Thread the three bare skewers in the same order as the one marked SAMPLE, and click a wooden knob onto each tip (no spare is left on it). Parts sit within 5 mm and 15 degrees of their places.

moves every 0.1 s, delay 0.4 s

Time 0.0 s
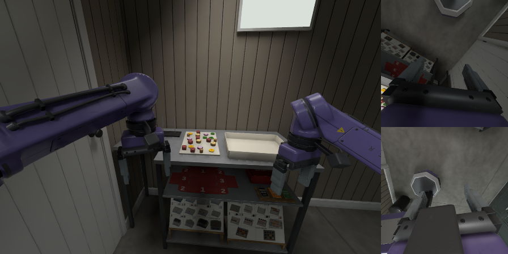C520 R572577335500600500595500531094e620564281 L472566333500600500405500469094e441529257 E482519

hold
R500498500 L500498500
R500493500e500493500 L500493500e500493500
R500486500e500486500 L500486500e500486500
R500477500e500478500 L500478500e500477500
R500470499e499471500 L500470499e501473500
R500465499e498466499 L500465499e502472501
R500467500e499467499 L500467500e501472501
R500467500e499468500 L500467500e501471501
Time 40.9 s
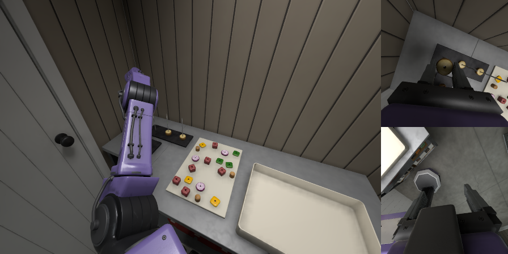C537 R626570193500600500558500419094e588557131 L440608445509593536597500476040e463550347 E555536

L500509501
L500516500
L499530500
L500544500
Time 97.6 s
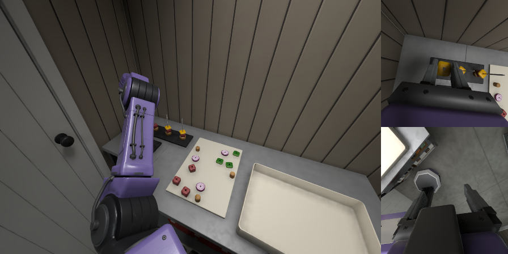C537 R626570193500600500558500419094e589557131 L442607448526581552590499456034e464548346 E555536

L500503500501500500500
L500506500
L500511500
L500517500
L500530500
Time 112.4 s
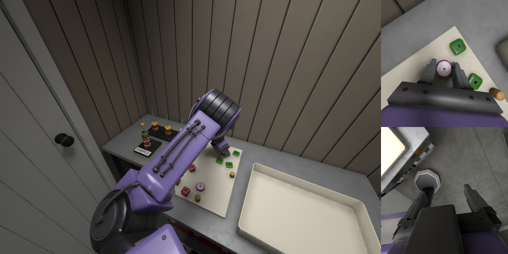C537 R626570193500600500558500419094e588557131 L550651395544588516533500406041e516546325 E555536

L451444524500496500500e476474497
L441447530499495500500e472477503
L436450532499495500500
L434451533499494500500
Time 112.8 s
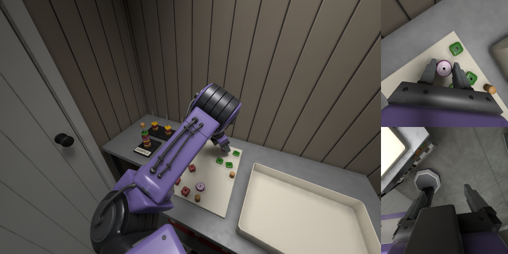C537 R626570193500600500558500419094e588557131 L548640397544588516533500406041e513539322 E555536

L433452533500494500500
L432455534500494500500e467491513
L430460535500494500500
L427468537500494501500
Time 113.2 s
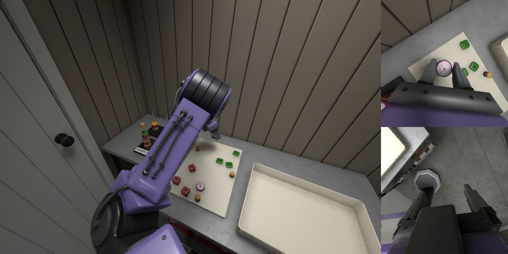C537 R626570193500600500558500419094e588557131 L528622406543588518539500408041e504532323 E555536

L425475538500494500500
L423483539500494501500
L422490539500494500500e457519530
L424496537500494500500e458525530
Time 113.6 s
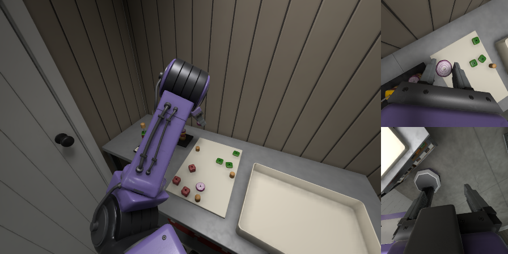C537 R626570193500600500558500419094e588557131 L510610415543588520544499410041e493530328 E555536

L430501534501495500500
L443504528501496500500
L456507522
L470511515
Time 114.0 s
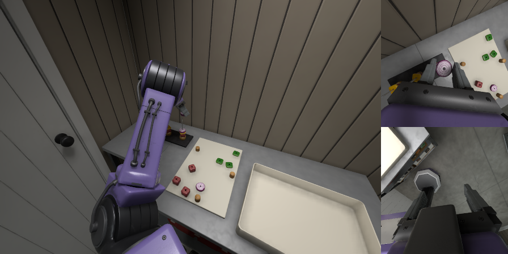C537 R626570193500600500558500419094e589557131 L487605427541588523549499413041e480534337 E555536

L481514510
L489512505
L495507503
hold
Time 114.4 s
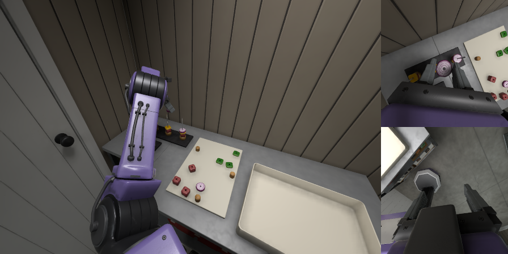C537 R626570193500600500558500419094e589557131 L469606435540588524552499415041e470542343 E555536

hold
hold
L501502500
L501505500
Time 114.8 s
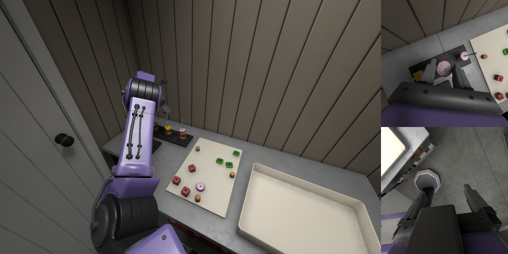C537 R626570193500600500558500419094e588557131 L465609437540588525553500415041e468545345 E555536

L501510500
L501516500
L500528500
L500540500
L500552500
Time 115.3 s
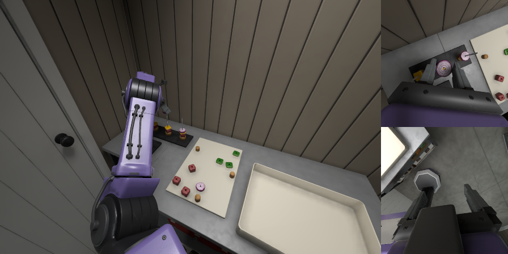C537 R626570193500600500558500419094e588557131 L466610437540588525553500415041e468545345 E555536

L500558500e503524511
L500552500
L499540499
L499524499
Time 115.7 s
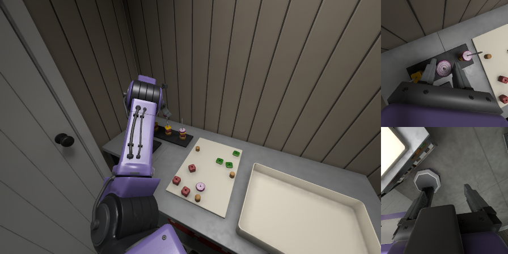C537 R626570193500600500558500419094e588557131 L466618438540588525553500415041e468549347 E555536

L500511499500500500511
hold
hold
L500500500
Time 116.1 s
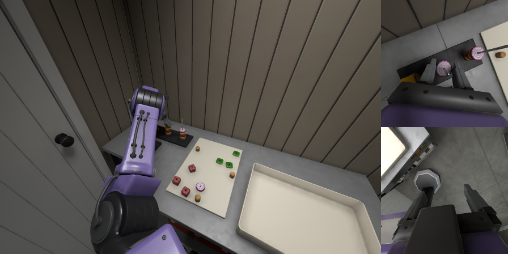C537 R626570193500600500558500419094e589558131 L466634437540588525553500415041e468555349 E555536

hold
hold
L497488498
L492475495
L479460486
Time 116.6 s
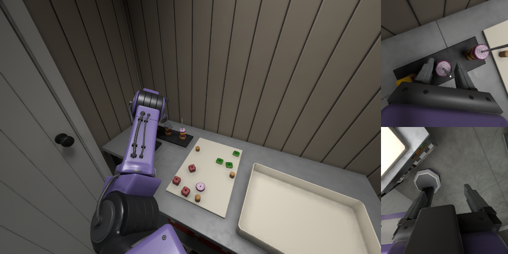C537 R626570193500600500558500419094e588558131 L466636437540588525553500415052e468556350 E555536

L468452474500501500500
L473456459501505500500e497454475
L487467446501511499500e504452470
L512485435501517498500e513454468
L532500428501521498500e518458468
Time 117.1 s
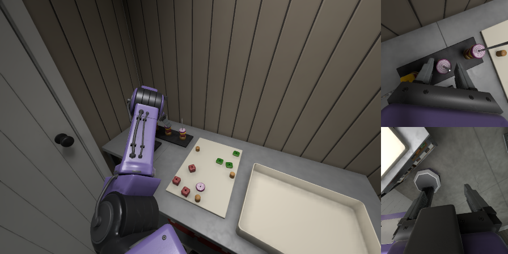C537 R626570193500600500558500419094e588557131 L463628435540588525553500415052e467549347 E555536

L547510424500525497500e521464468
L553514422500527497500e521469469
L555515421500528496500e519474471
L555516421500529496500e518477472
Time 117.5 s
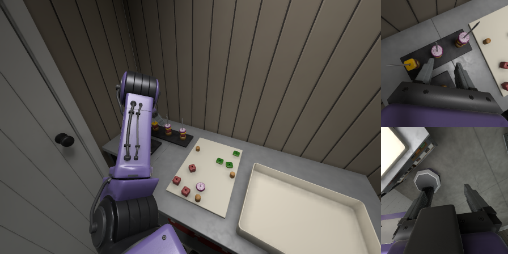C537 R626570193500600500558500419094e589557131 L460619420543587522543501410052e469534338 E555536

L555516420499529496500e517480474
L555517420499530496500e517483476
L555517420499529496500e518486477
L555517420499529496500e518488478
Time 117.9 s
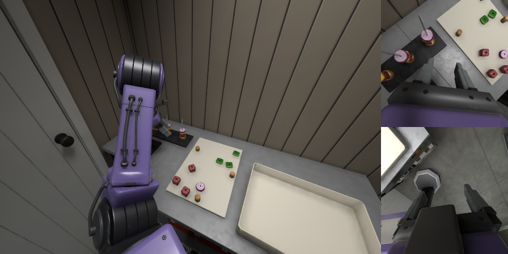C537 R626570193500600500558500419094e588557131 L475622397550586510518501402052e475525328 E555536

L554516421498527496500e518490478
L553516422498526497500e518492479
L547515430498521497500e516494482
L540515440499516498500
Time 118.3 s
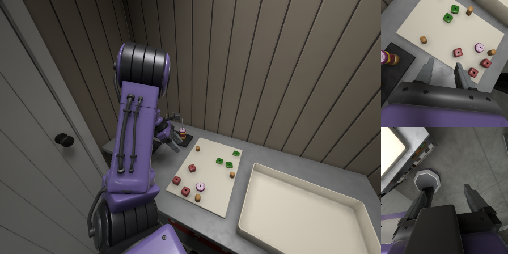C537 R626570193500600500558500419094e588557131 L491627374555584495489501401052e481520321 E555536

L529518456499510498500
L520522470
L511526483
L505526491
